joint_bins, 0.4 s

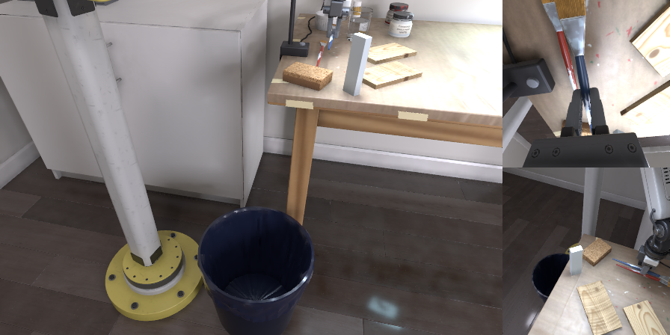R joints -60 73 61 0 46 -43, 395 502 821, 0 0 -100, 97 23 0, 10. Camera 658 -453 1109, -38 68 -63, 87 48 0

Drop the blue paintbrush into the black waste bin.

132 91 191 128 102 124 0
